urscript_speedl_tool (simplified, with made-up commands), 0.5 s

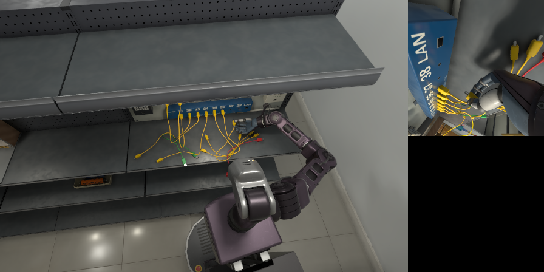R 156 864 579, -99 -7 14, -7 100 -2, 9, tips 13 31 104, 18 53 106, 4 51 106, -11 45 101, -23 46 92. Base. Camera 2001, -1 87 50, 100 1 0

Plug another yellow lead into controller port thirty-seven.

speedl(in_tool([0.018, 0.008, 0.013, 0.06, 0.01, 0.01]), a=5)
rq_move(255)
set_thumb([-0.001, -0.012, 0.006])
set_index([0.000, 0.005, 0.003])
set_middle([0.000, 0.003, 0.001])
set_ring([0.000, 0.000, 0.000])
set_little([0.000, 0.000, 0.000])
set_base([0.000, 0.000, 0.000])
